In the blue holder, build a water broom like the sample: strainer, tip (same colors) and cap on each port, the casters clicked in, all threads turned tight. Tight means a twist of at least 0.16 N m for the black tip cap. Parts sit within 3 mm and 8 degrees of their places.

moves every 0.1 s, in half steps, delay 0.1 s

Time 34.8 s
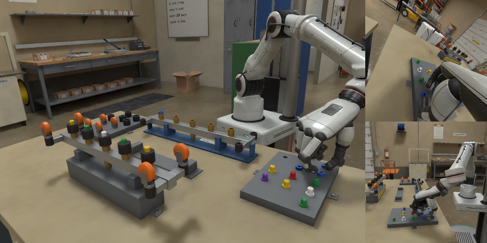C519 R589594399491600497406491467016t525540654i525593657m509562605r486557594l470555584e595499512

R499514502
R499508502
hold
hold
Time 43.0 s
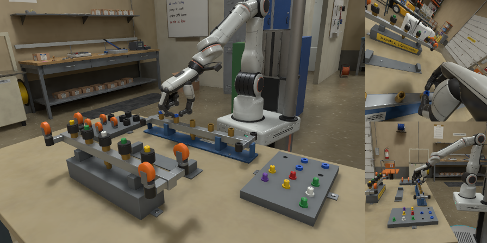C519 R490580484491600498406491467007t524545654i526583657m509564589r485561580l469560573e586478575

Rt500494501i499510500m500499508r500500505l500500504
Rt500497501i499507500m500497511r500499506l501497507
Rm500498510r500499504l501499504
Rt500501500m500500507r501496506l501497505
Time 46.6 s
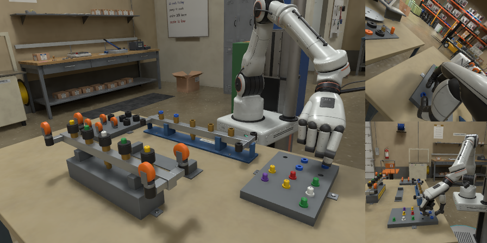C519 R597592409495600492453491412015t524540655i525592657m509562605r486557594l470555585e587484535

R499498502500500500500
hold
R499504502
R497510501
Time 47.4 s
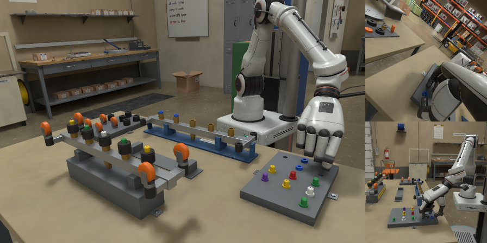C519 R597596408495600493453491412015t524540655i525592657m509562605r486557594l470555585e588485533

R499506502
R499504502
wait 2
Rt500504501i500495500
hold
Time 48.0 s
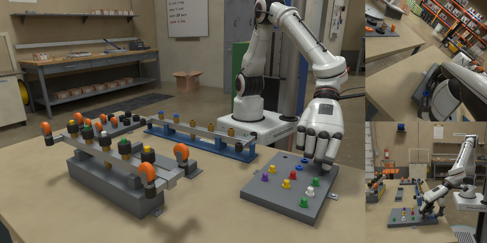C519 R597597409495600493453491412014t524542654i525591657m509562605r486557594l470555585e588485533

Ri500495500
Rt500502501i501495500
Ri501495500
Rt500502501i500494500
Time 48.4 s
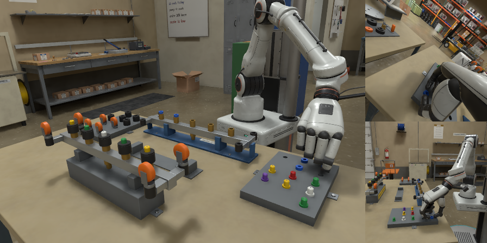C519 R597597408495600493453491412007t524545654i525585657m509562605r486557594l470555585e588485533

Rt500503501i500495500
Rt500500501i500499499
Rt501502499i501497498m500500499r500501499l500500499
Rt501505497i501494496m500500496r500500496l500500496
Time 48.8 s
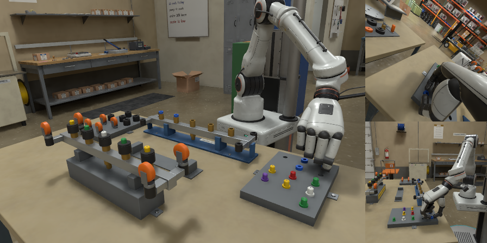C519 R597596408495600493453491412004t524546654i526582657m509562605r486557594l470555584e588485533

Rt501508497i501491496m500499495r500500496l501500496
Rm500500495r500500496l501501496
R499494502t501508497i502491496m500500495r500500496l501501496
R499480502m500500496r500500496
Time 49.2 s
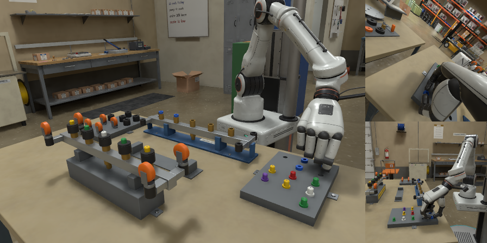C519 R597597408495600493453491412003t524547654i526581656m509562599r486557589l470556580e588485533

R499466502m500500496r500501496l500501497
R499458502m500500496r500501496l500501497
R489454509m500500496r500501496l500501497
R471446521m500501496r500501496l500501497
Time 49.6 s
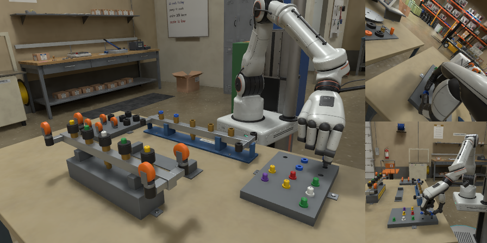C519 R596588409495600492453491412003t525547654i526581657m509562593r486558583l470558575e587483537

R448446537
R430454549m500502498r499502498l500501498
R421464555
R419472559
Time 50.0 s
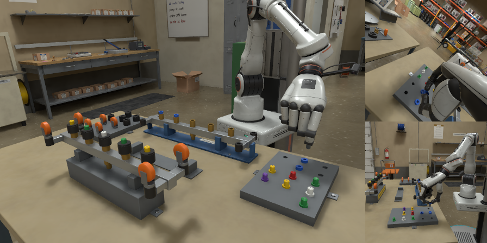C519 R584579417495600492453491412003t525547654i526581657m509564590r486559580l469559572e583480547

R416478559m500500499r500502499
R416482559
R416484559
R418484560
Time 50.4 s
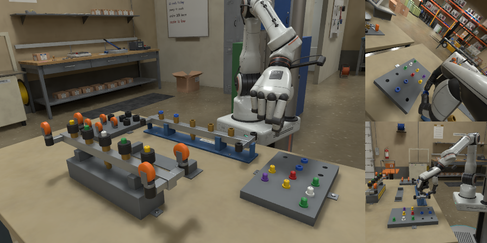C519 R566575430496600492453491412004t525547654i526581657m509564589r486561579l469559572e579478562

R415486561
R415488561
R415490561
R415490561
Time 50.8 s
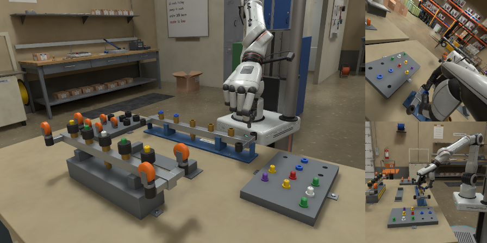C519 R545572444496600492453491412004t525547654i526581657m509564589r486561579l469559572e581478577

R417492557
R417494557
R420494557
R423496556
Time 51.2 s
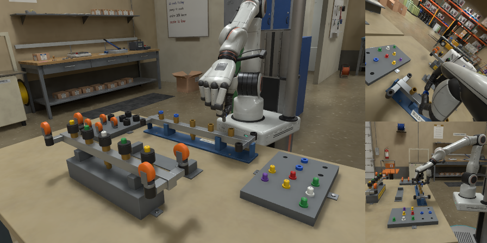C519 R528571456496600493453492412004t525547654i526581657m509564589r486561579l469559572e586479581

R421498555
R421500555
R426502551
R439506543
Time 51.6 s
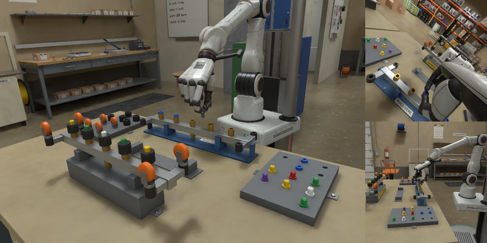C519 R511571468497600492453492412004t525547654i526581657m509564589r486561579l469559572e589479579

R461506529502500501500
R484504513
hold
hold
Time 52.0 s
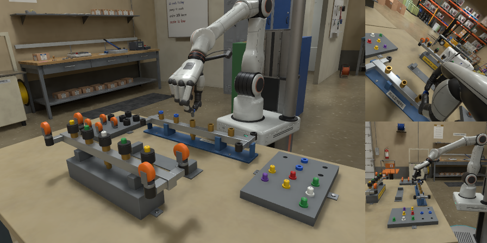C519 R506572472497600493453492412004t525547654i526581657m509564589r486561579l469559572e589479577

hold
R500506500504500498500
R500512500508500496500
R497514501507500497500
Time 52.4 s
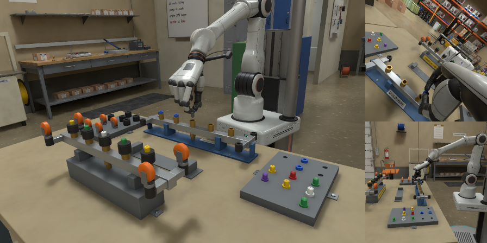C519 R506573472498600496453496412004t525547654i526581657m509564589r486561579l469559572e588478576

R499512502
R502510501
R502508501
hold
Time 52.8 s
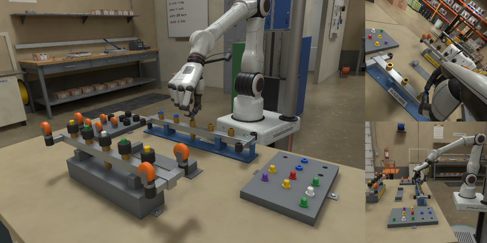C519 R506576472498600497453497412004t525547654i526581657m509564589r486561579l469559572e587478575

R499502502
hold
hold
R501504503
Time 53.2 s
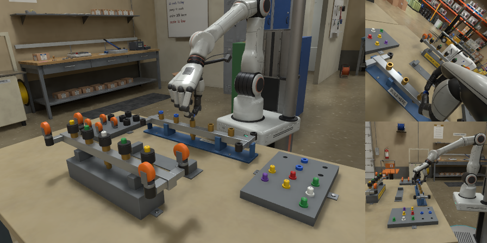C519 R506576472498600497453497412004t525547654i526581657m509564589r486561579l469559572e586478575

R501510503
R502514501
R502512501
R499510502
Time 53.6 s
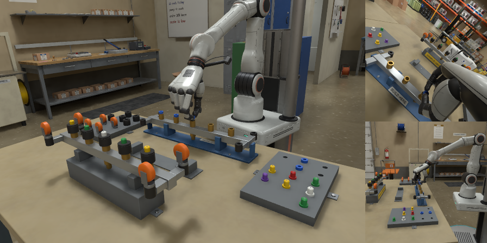C519 R506578472498600497453497412004t525547654i526581657m509564589r486561579l469559572e586478574

R499508502
hold
hold
Rt501506498i501494497
Rt500502499i500498499
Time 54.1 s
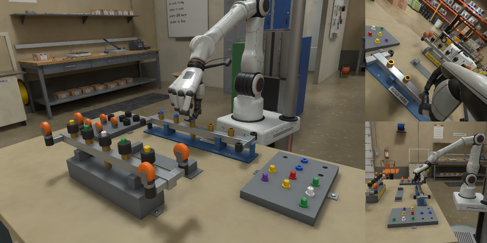C519 R506580472498600497453497412004t525547654i526581657m509564589r486561579l469559572e586478574

Rt500499500i500501500
Rt500498500i500501500
Rt500498500i500502500
Rt500498500i500502500
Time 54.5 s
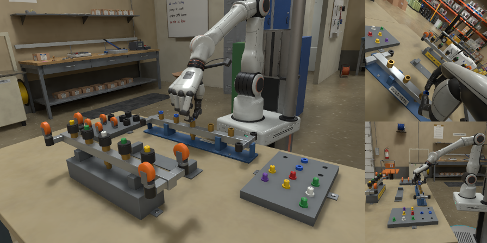C519 R506580472498600497453497412006t525545654i526582657m509564589r486561579l469559572e586478574

Rt500494501i499508500m500499503r500499502l500499502
Ri499509500m500499508
Rt500497500i499507500m500497510r500497508l500499506
Ri499503500m499499510r500498506l501499504
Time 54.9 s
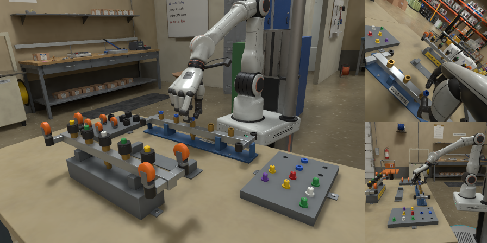C519 R506580472498600497453497412016t525540655i525592657m509562597r486559583l469558575e585478574

Rt500501500m499500508l501498508
Rr500500503
R502496501l501499505
R502482501m500500501r500500503
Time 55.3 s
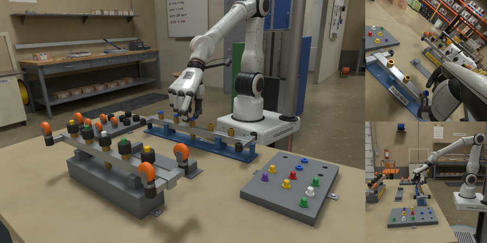C519 R506580472498600497453497412015t525541655i524593657m508561604r486558589l469556583e586478574

R503468499m500500501r500500503l501500502
R517468485500506500500r500500503
R535478470500510500500r500500503
R542488463500512500500r500499502
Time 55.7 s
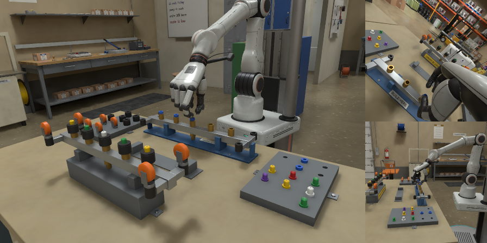C519 R510574468498600497449496414015t525541655i524593657m509561605r486558593l470555585e587478577

R542494463500512500500
R544498464498512499500
R544500464497512501500
R546500461497514501500
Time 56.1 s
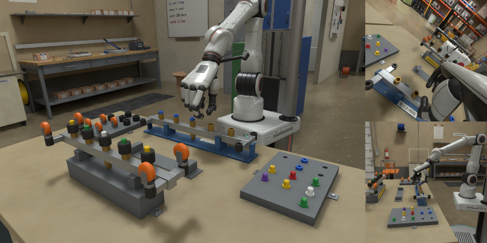C519 R518573461497600497442496419015t525541655i524593657m509561605r486557594l470555585e586478578

R548500458499514502500
R553502454500514500500
R558504450498516499500
R568506442497520501500
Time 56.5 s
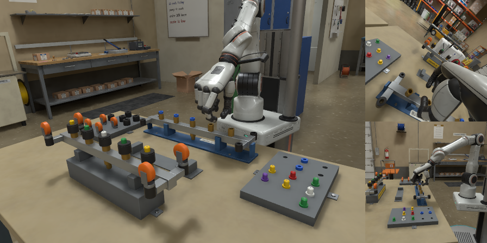C519 R529574451496600497433495426015t525541655i524593657m509561605r486557594l470555585e582478575

R577508434497522501500
R579512430500522500500
R579514430500522500500
R582516430497522501500
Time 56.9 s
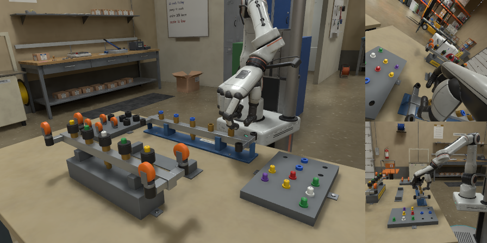C519 R545576436494600497422493438015t525541655i524593657m509561605r486557594l470555585e579478563

R581518431497522501500
R581522431500522500500
R578526432500522500500
R577532434500522500500
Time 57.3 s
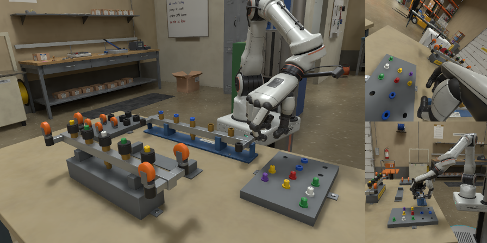C519 R565581419491600497411491455015t525541655i524593657m509561605r486557594l470555585e584483537

R570540439498520499500
R553546454498514499500
R535546470498508499500
R516528487
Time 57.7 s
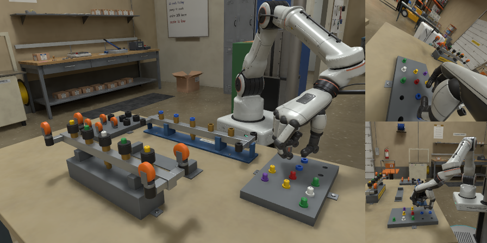C519 R577589409491600498406490466015t525541655i524593657m509561605r486557594l470555585e589490523

hold
hold
R498496503500500500500
hold
